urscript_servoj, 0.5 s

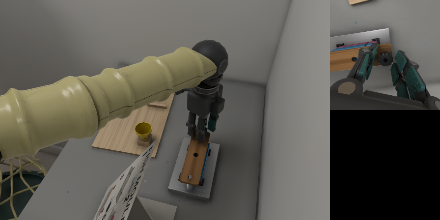R joints 107 29 62 77 109 75 -93, 896 -160 97, 1 0 -100, 71 70 1, 40. Torso joints 612. Camera 772 -684 711, 3 70 -71, 100 -7 -2
servoj([1.8679, 0.5083, 1.0831, 1.3495, 1.9049, 1.3040, -1.6184])
rq_move(165)
set_torso([0.612])

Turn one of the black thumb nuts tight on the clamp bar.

servoj([1.8584, 0.5124, 1.0987, 1.3496, 1.8950, 1.3110, -1.7871])
rq_move(220)
set_torso([0.613])
